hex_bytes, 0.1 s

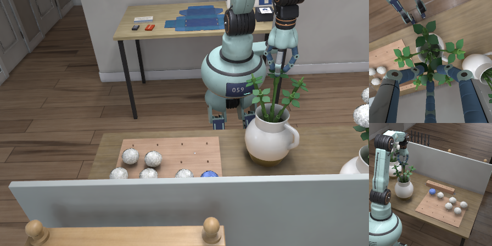R 288 523 920, 1 100 2, 63 0 -77, 31, tips 0 -23 146, 21 12 147, -20 11 146. Base. Camera 930, -4 63 78, 100 6 0

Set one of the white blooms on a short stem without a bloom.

8027FF7B3800800800C76800800800800800800800800800800800800
